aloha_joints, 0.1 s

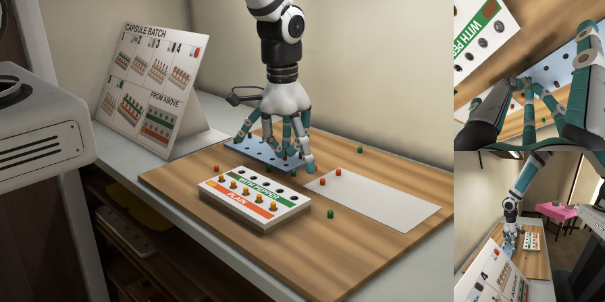R joints -3 46 102 0 32 2, 591 30 56, 0 0 -100, 100 1 0, 5, tips 0 -9 147, 103 -34 137, 7 10 147, -6 8 147, -102 -33 138. Torso joints 807. Base. Camera 2 -589 451, 53 74 -41, 79 -61 -8
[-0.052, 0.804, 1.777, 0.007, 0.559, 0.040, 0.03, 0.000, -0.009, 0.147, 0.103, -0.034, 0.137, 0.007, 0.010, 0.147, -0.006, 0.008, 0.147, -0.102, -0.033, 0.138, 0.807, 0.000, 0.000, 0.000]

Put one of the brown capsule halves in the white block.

[-0.064, 0.711, 1.879, 0.007, 0.552, 0.052, 0.00, 0.000, -0.003, 0.143, 0.097, -0.032, 0.141, 0.004, 0.005, 0.144, -0.002, 0.002, 0.143, -0.098, -0.032, 0.141, 0.807, 0.000, 0.000, -0.001]
